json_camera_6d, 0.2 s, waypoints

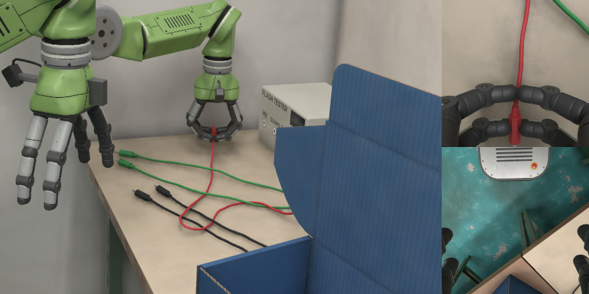R -197 36 954, -5 93 35, 33 -32 89, 126, tips 18 -74 147, 18 74 147, -18 74 147, -18 -74 147. L -14 -16 1554, -5 93 36, -100 -2 -7, 0, tips 18 8 131, 18 -6 131, -18 -11 129, -18 11 129. Base. Camera 571, 5 -93 -36
{"right": {"position": [-0.197, 0.036, 0.954], "rotation": [-0.942, -0.165, 0.292, 0.331, -0.318, 0.888], "gripper": 0.126, "thumb": [0.018, -0.074, 0.147], "index": [0.018, 0.074, 0.147], "middle": [-0.018, 0.074, 0.147], "ring": [-0.018, -0.074, 0.147]}, "left": {"position": [-0.014, -0.016, 1.554], "rotation": [0.057, 0.367, -0.928, -0.997, -0.022, -0.070], "gripper": 0.000, "thumb": [0.018, 0.008, 0.131], "index": [0.018, -0.006, 0.131], "middle": [-0.018, -0.011, 0.129], "ring": [-0.018, 0.011, 0.129]}, "base": [0.000, 0.000, 0.000]}

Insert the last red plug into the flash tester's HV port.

{"right": {"position": [-0.197, 0.036, 0.954], "rotation": [-0.942, -0.164, 0.292, 0.331, -0.319, 0.888], "gripper": 0.126, "thumb": [0.018, -0.074, 0.147], "index": [0.018, 0.074, 0.147], "middle": [-0.018, 0.074, 0.147], "ring": [-0.018, -0.074, 0.147]}, "left": {"position": [-0.013, -0.020, 1.553], "rotation": [0.057, 0.365, -0.929, -0.997, -0.024, -0.071], "gripper": 0.000, "thumb": [0.018, -0.011, 0.115], "index": [0.018, 0.024, 0.104], "middle": [-0.018, 0.016, 0.109], "ring": [-0.018, -0.015, 0.109]}, "base": [0.000, 0.000, 0.000]}
